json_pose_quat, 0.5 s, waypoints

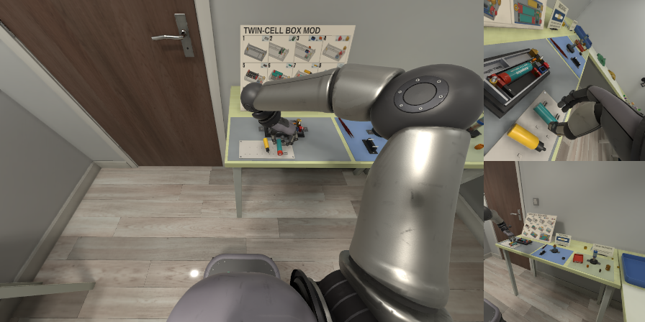R 496 -131 45, 0 -3 -100, -4 -100 3, 28, tips 13 19 105, 20 59 105, 6 60 105, -8 34 55. Base. Camera 123 0 456, 58 1 -82, 1 -100 0
{"arm": {"position": [0.496, -0.131, 0.045], "rotation": [0.017, 1.000, -0.020, 0.002], "gripper": 0.028, "thumb": [0.013, 0.019, 0.105], "index": [0.020, 0.059, 0.105], "middle": [0.006, 0.060, 0.105], "ring": [-0.008, 0.034, 0.055]}, "base": [0.000, 0.000, 0.000]}

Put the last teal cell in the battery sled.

{"arm": {"position": [0.500, -0.131, 0.021], "rotation": [0.017, 1.000, -0.022, -0.002]}}
